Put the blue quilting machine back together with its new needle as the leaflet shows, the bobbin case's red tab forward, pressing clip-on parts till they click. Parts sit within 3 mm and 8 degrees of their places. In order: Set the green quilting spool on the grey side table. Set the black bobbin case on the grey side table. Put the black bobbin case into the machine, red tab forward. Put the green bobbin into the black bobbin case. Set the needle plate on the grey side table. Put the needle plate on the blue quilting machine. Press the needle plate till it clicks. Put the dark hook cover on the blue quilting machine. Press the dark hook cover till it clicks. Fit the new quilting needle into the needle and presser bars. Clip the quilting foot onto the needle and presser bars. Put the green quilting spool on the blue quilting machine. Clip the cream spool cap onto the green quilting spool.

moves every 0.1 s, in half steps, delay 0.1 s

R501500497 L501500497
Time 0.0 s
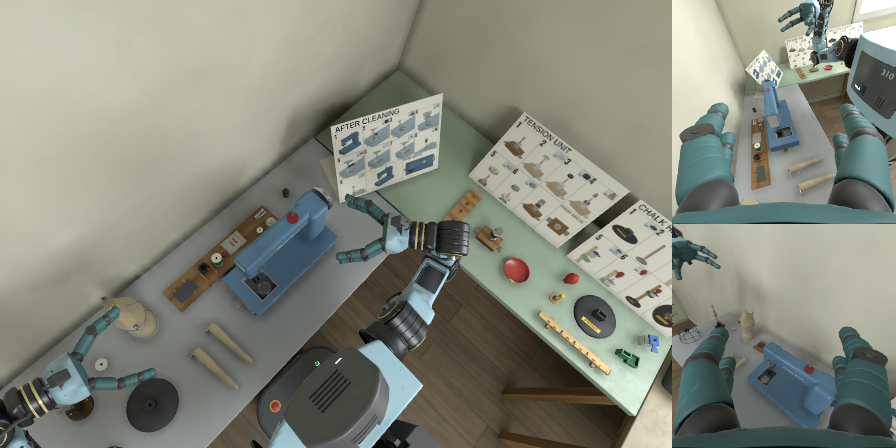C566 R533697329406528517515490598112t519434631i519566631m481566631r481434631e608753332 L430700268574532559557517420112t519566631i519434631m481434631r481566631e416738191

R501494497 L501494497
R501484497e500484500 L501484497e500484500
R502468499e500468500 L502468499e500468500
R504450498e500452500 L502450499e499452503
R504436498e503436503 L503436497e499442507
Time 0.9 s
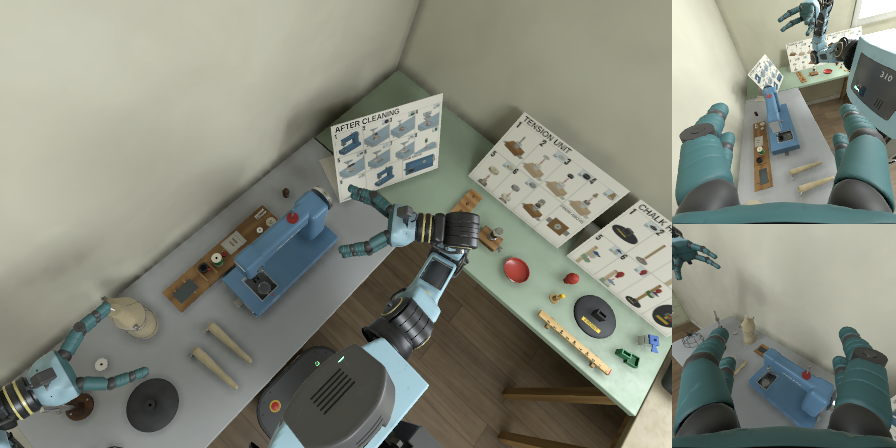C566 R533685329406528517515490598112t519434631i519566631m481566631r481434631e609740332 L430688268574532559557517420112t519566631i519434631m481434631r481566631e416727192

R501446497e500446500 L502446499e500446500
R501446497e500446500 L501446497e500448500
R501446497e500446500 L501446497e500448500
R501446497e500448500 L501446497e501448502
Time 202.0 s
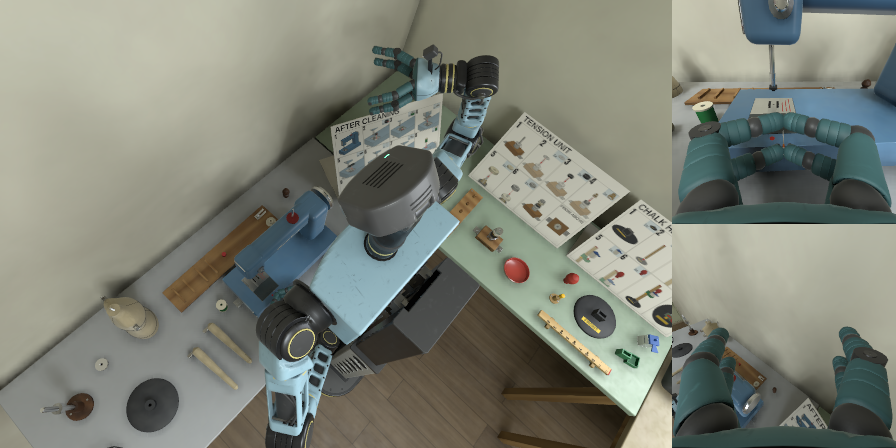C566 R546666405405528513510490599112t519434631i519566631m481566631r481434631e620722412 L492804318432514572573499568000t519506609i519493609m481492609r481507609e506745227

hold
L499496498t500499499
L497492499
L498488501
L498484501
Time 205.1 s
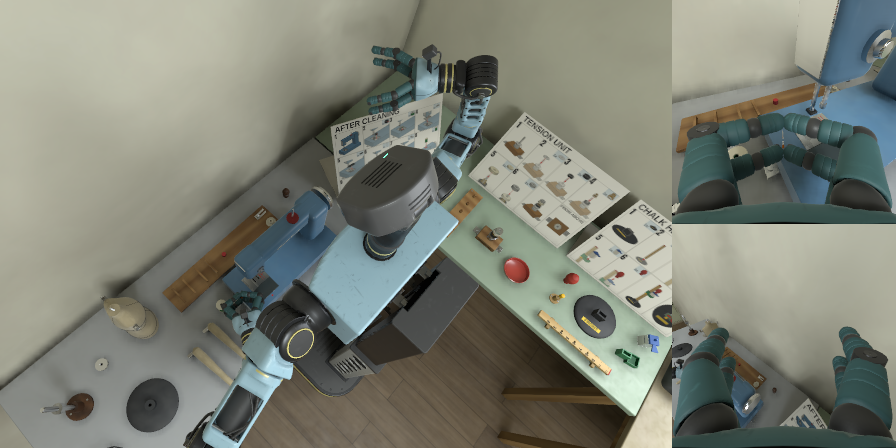C566 R546666405405528513510490599112t519434631i519566631m481566631r481434631e620722412 L465795315470530590595499532000t519506608i519493608m481492608r481507609e467718220

L437516519476524495500
L438518523474522495500
L441520526472522496500
L445522529471520497500
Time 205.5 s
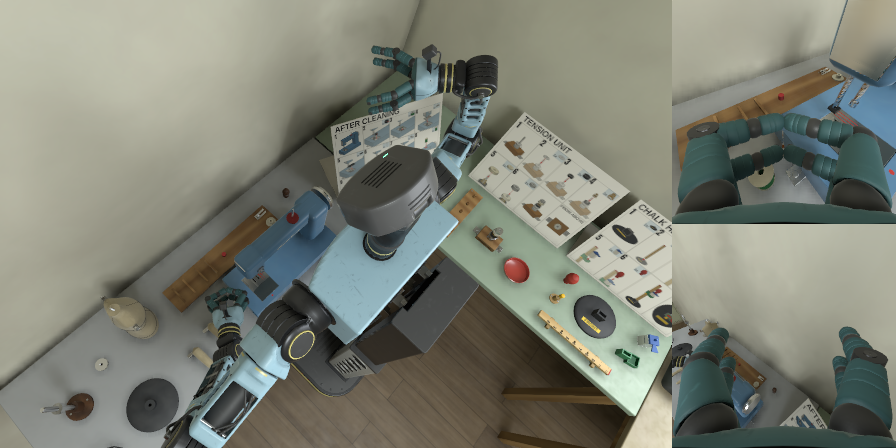C566 R546666406405528513510490599112t519434631i519566631m481566631r481434631e620722412 L454798318485543589599499517000t519506608i519493608m481492608r481507609e459713224

L448522532471518497500
L453520534469514498500
L460514534471512499500
L466510533473510498500
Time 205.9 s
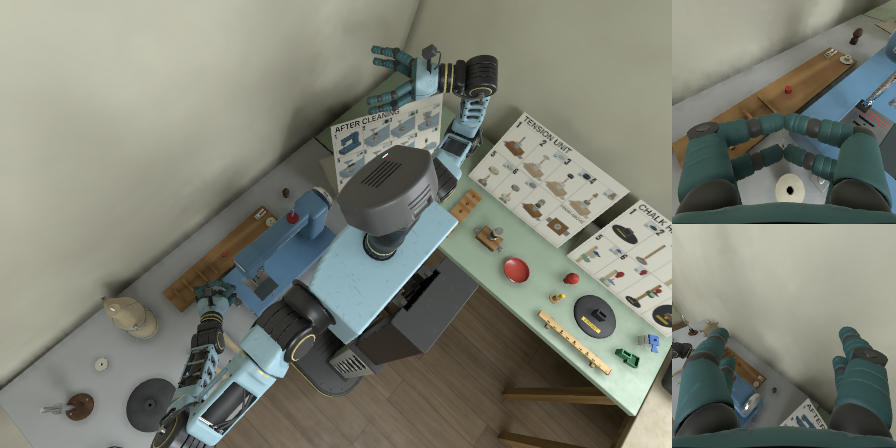C566 R546666406405528513510490599112t519434631i519566631m481566631r481434631e620722412 L447801323494555583600499508000t519506608i519493608m481492608r481507609e457714226

L469508530474508500500
L470506532472508501500
L473504535470508501500e455486553
L476504538468508500500
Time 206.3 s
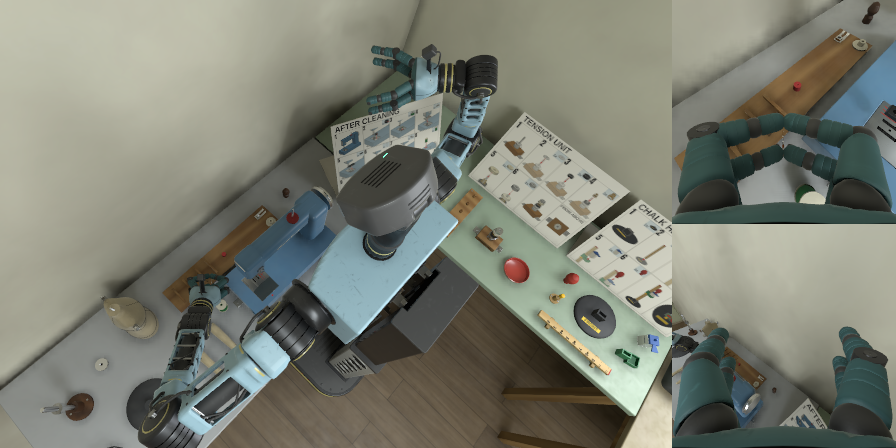C566 R546666406405528513510490599112t519434631i519566631m481566631r481434631e620722412 L442804329499568573600499502000t519506608i519493608m481492608r481507609e449713235

L479502539466508501500
L486502540464506502500
L491500542466506501500
L495500541466504501500
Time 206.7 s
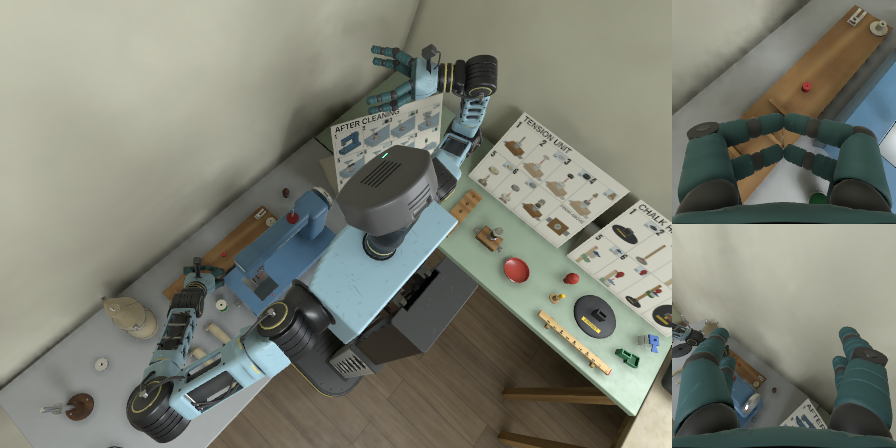C566 R546666406405528513510490599112t519434631i519566631m481566631r481434631e620722412 L439805335501581559600500498000t519506608i519493608m481492608r481507609e444714243

L500500541466504501500
L503502540464504502500
L506502541464504502500
L510502539464502502500
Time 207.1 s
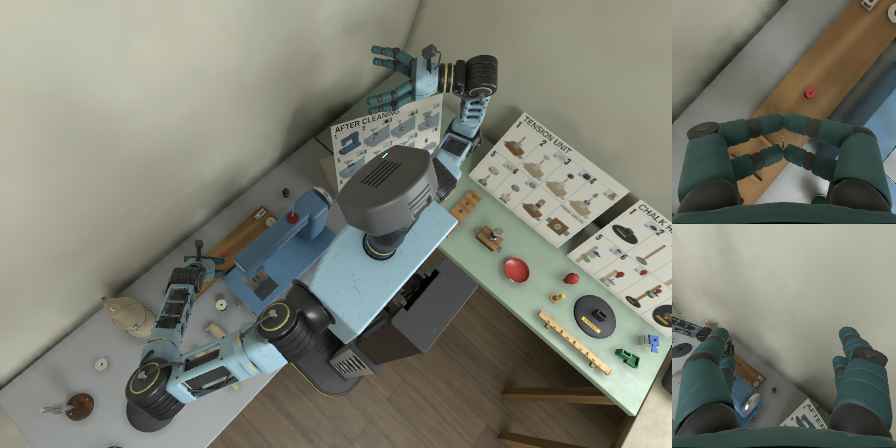C566 R546666406405528513510490599112t519434631i519566631m481566631r481434631e620722412 L438806340502589545600500496000t519506608i519493608m481492608r481507609e441717250

L513502538465502504500
L515504537465500504500
L519504536465500504500
L521506535467500503500
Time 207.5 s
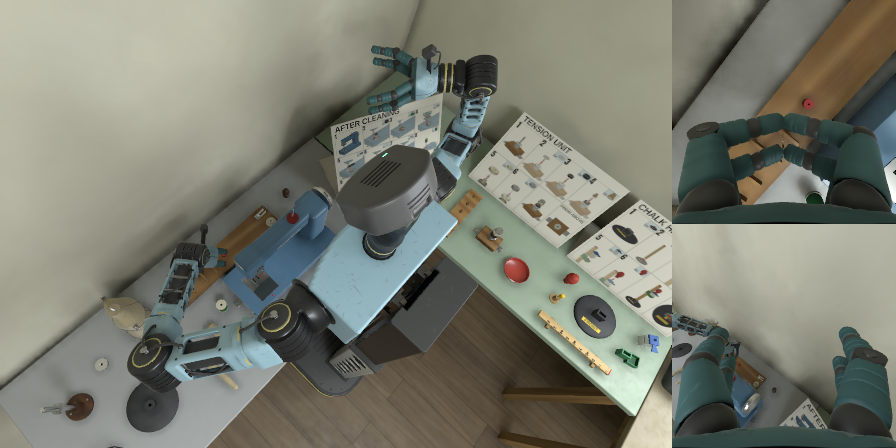C566 R546666406405528513510490599112t519434631i519566631m481566631r481434631e620722412 L440807347501597524600500495000t519506608i519493608m481492608r481507609e439721266

L523506536467502503500e502510594
L525508535467502503500
L528508532467500503500
L527508528468500502500
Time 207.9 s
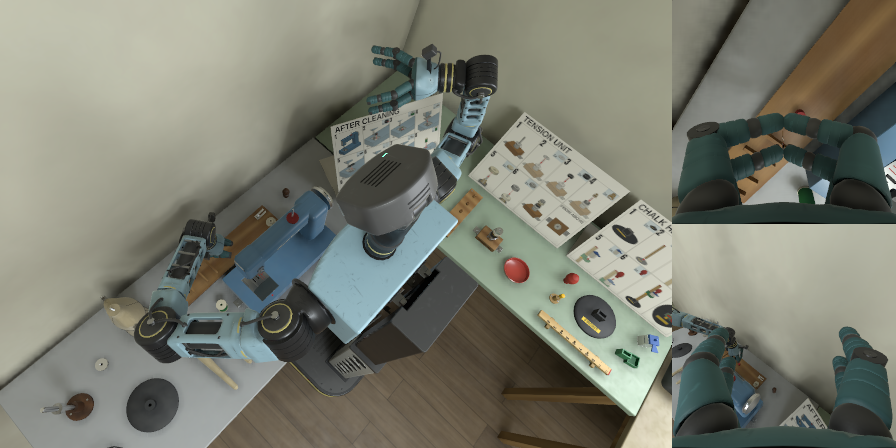C566 R546666406405528513510490599112t519434631i519566631m481566631r481434631e620722412 L444808352500600506600500494000t519506608i519493608m481492608r481507609e440723281

L525506524473500502500
L522504521477500503500
L519504516481500501500
L513502510487500501500
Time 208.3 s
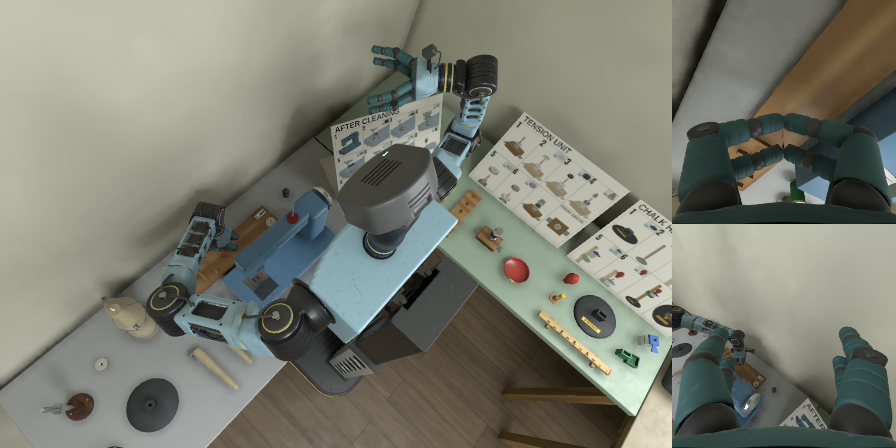C566 R546666406405528513510490599112t519434631i519566631m481566631r481434631e620722412 L447809356499600491600500495000t519506608i519493608m481492608r481507609e443725292

L508502503
hold
L501500497
hold
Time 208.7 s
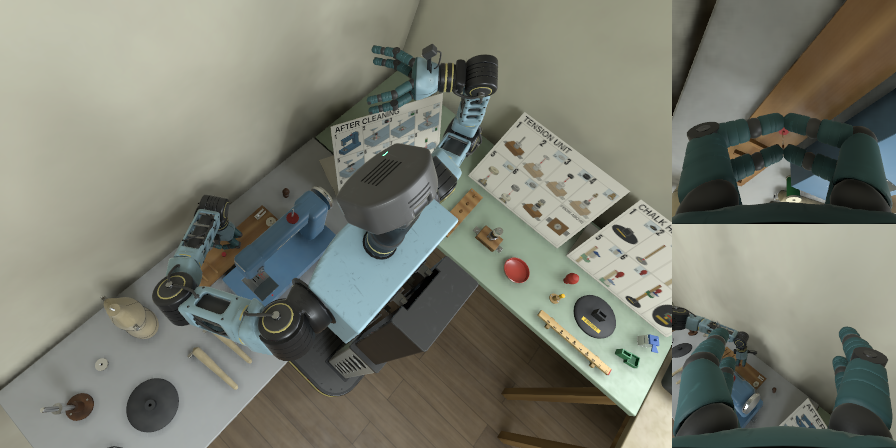C566 R546666406405528513510490599112t519434631i519566631m481566631r481434631e620722412 L449810357499599486600500494000t519506608i519493608m481492608r481507609e444725294

hold
hold
hold
L502498495
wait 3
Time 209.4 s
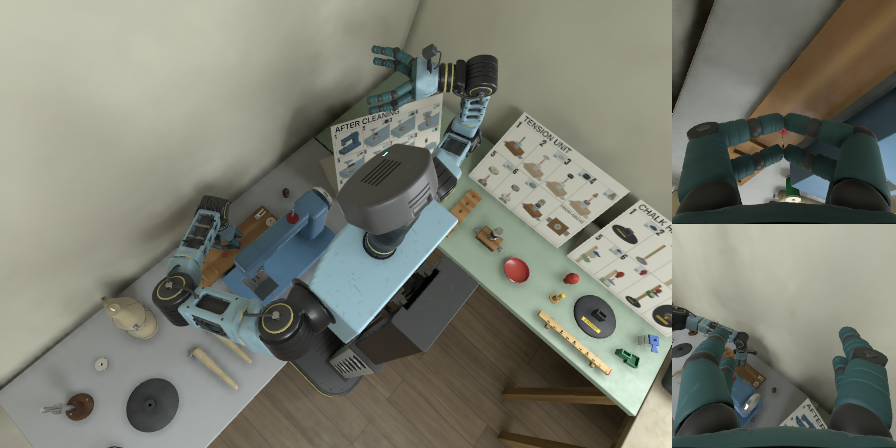C566 R546666406405528513510490599112t519434631i519566631m481566631r481434631e620722412 L449810357499599486600500494000t519506608i519493608m481492608r481507609e443725294

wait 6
L500502494
L501504491
L501506487
L501506487
L500504489
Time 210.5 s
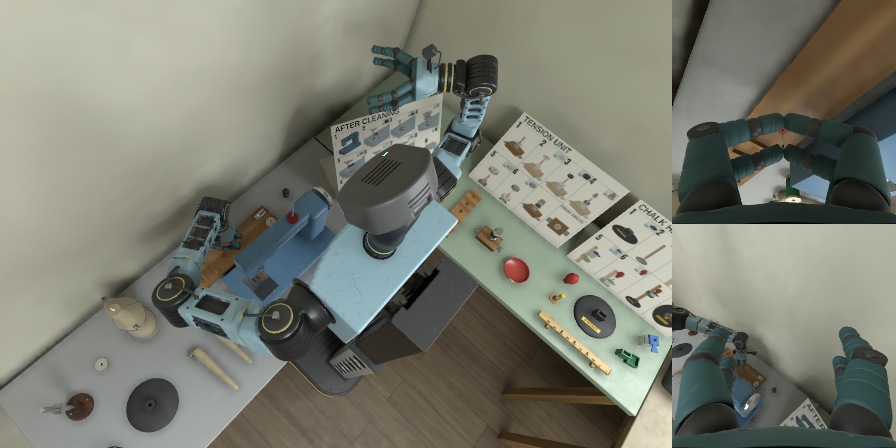C566 R546666406405528513510490599112t519434631i519566631m481566631r481434631e620722412 L449810356499599486600500494000t519506608i519493608m481492608r481507609e443725293

hold
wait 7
L501502497
L501504497
L501506497
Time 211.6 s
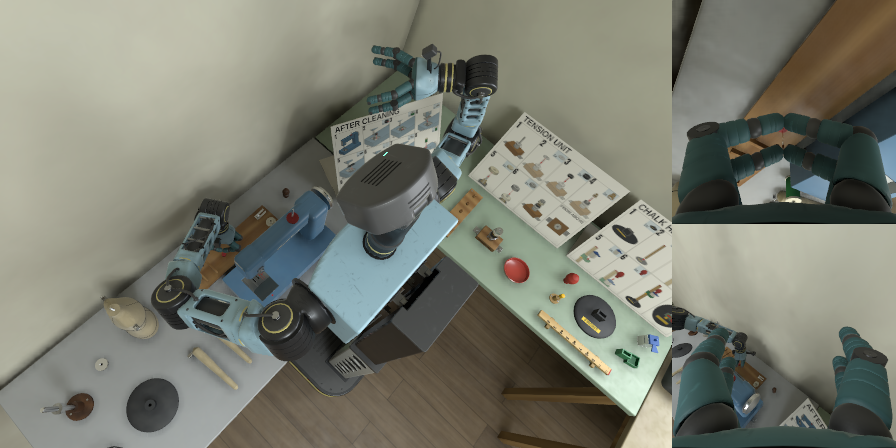C566 R546666406405528513510490599112t519434631i519566631m481566631r481434631e620722412 L449811355499599486600500494000t519506608i519493608m481492608r481507609e443725293

L499506498
L499508498
L499510498
L501512497
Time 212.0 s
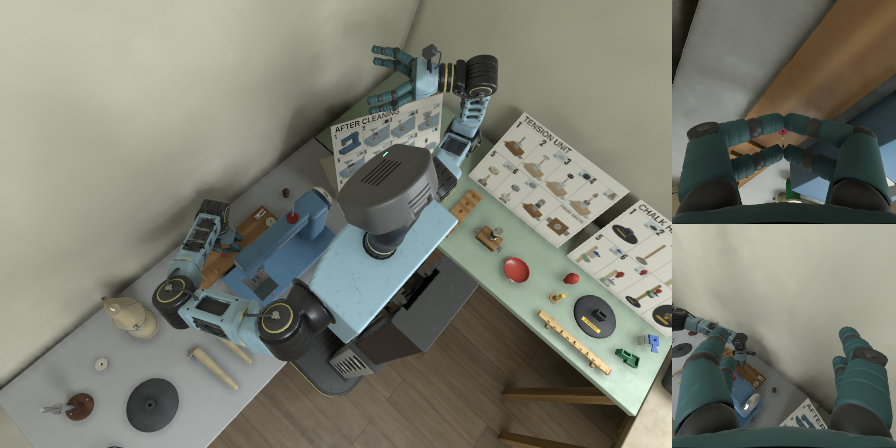C566 R546666406405528513510490599112t519434631i519566631m481566631r481434631e620722412 L449812355499599486600500494000t519506608i519493608m481492608r481507609e443726293

L501512497
hold
hold
hold
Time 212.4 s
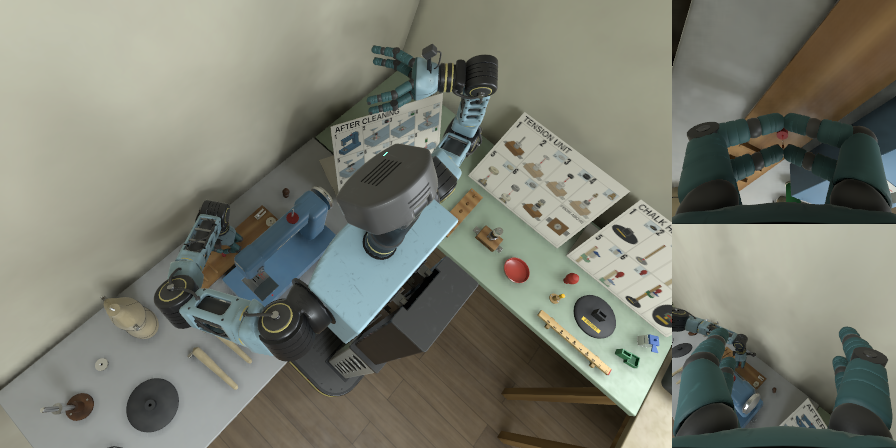C566 R546666406405528513510490599112t519434631i519566631m481566631r481434631e620722412 L449814355499599486600500494000t519506608i519493608m481492608r481507609e444727293

hold
hold
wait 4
L501502497
L501506497
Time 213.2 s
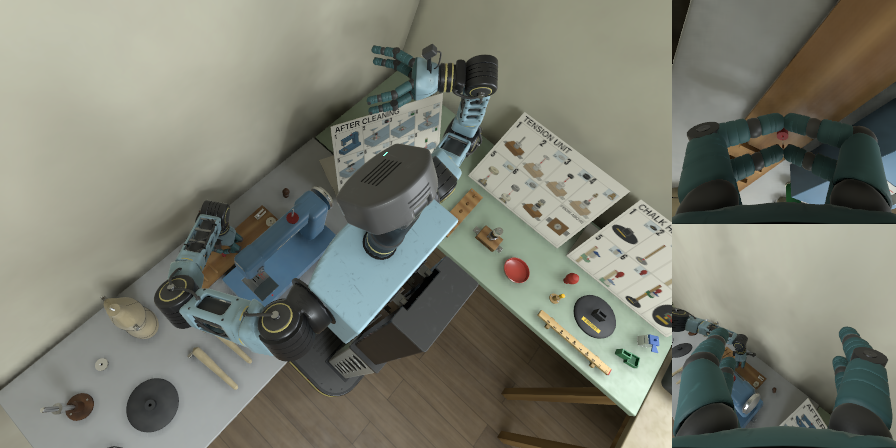C566 R546666406405528513510490599112t519434631i519566631m481566631r481434631e620722412 L449814355499599486600500494000t519506608i519493608m481492608r481507609e444727293

L501508497
L499508498
hold
hold
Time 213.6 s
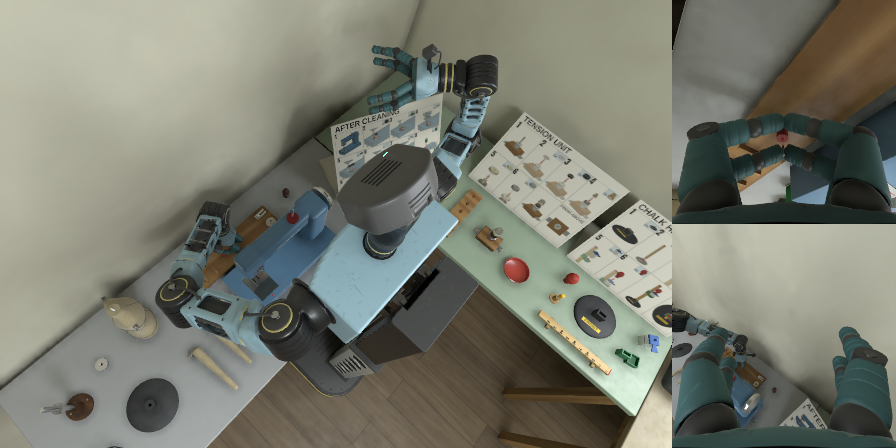C566 R546666406405528513510490599112t519434631i519566631m481566631r481434631e620722412 L449815355499599486600500495000t519506608i519493608m481492608r481507609e444727294

L501502497
Lr500499499
hold
hold
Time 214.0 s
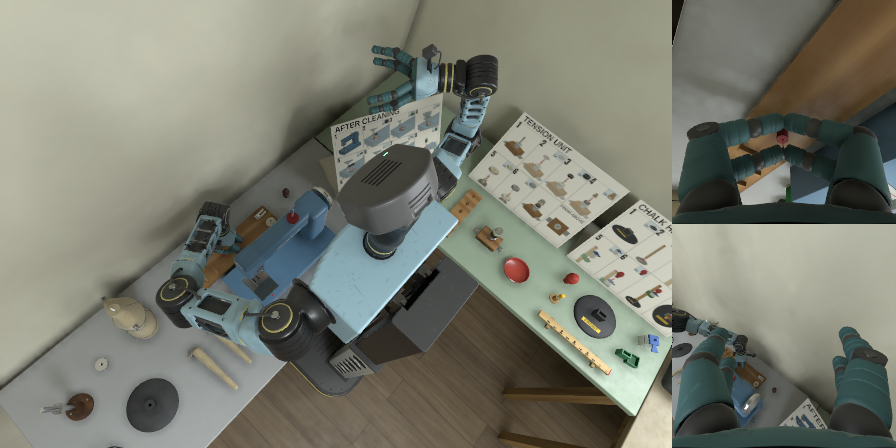C566 R546666406405528513510490599112t519434631i519566631m481566631r481434631e620722412 L449815355499599486600500495000t519506608i519493608m481492608r481507608e445727294

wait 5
Lt500499500m500501500
Lt500503500i500497500m500498500r500503500
Lt500507501i500494501m500494501r500507501
Lt500508501i500492501m500493501r500508501
Li500494501m500494501
Lt500503500
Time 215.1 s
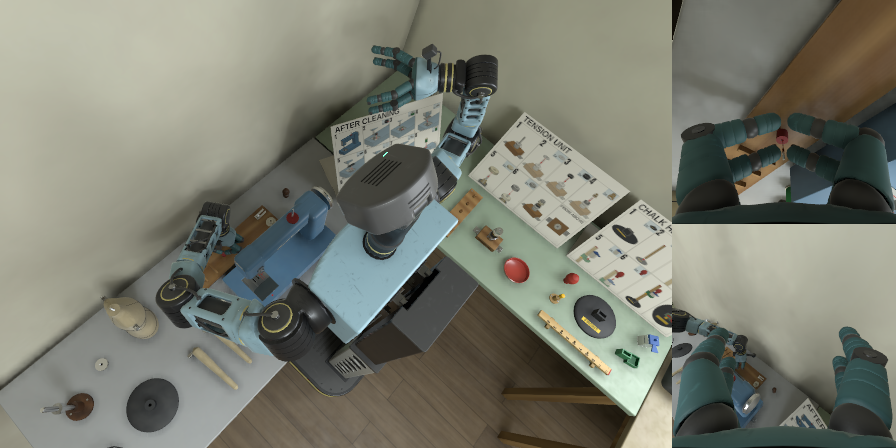C566 R546666406405528513510490599112t519434631i519566631m481566631r481434631e620722412 L449816355499599486600500494008t519512609i519488609m481488609r481512609e445728294

hold
hold
L499498498
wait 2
L501482497
L501466497503502501500
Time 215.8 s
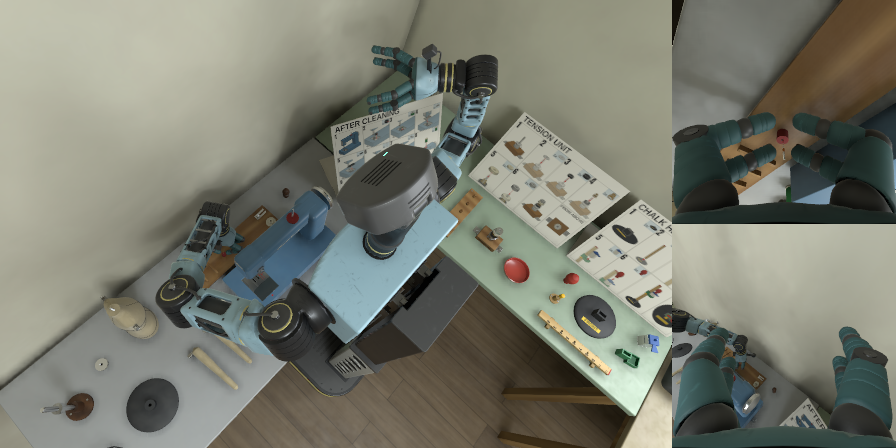C566 R546666406405528513510490599112t519434631i519566631m481566631r481434631e620722412 L449816355499599486600500494014t519515609i519485609m481485609r481515609e445728294

L500454496509506501500
L500454494519512499500e474472459
L500456494524516497500
L500458494528518495500
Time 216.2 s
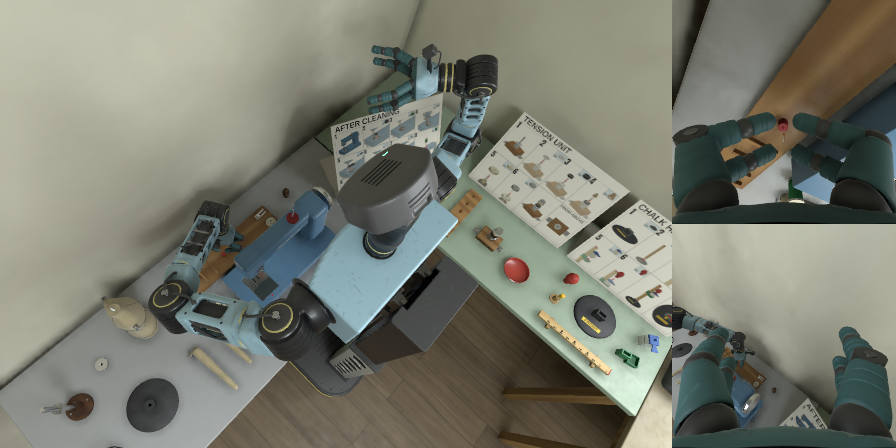C566 R546666406405528512510490599112t519434631i519566631m481566631r481434631e620722412 L449808355499600494599501489014t519515609i519485609m481485609r481515609e441723288

L500470496520514496500
hold
hold
hold
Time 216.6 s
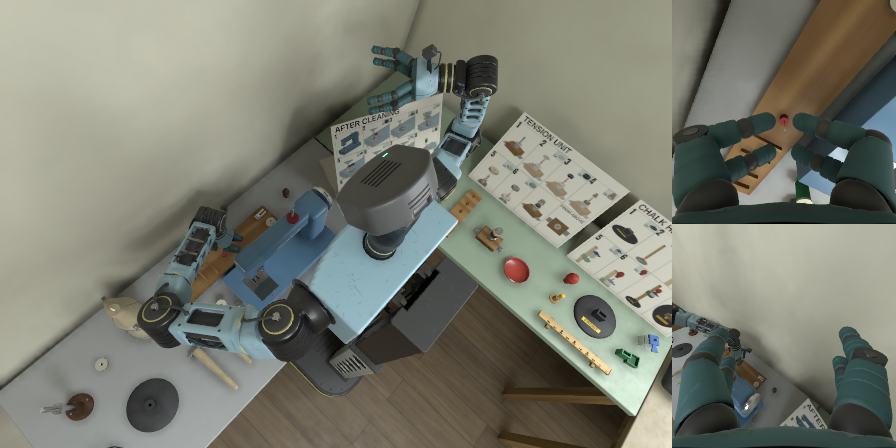C566 R546666406405528513510490599112t519434631i519566631m481566631r481434631e620722412 L449804355500600503599500483014t519515609i519485609m481485609r481515609e439721283

L499498498
hold
Lt500491507i500506503m500506503r500494503
hold
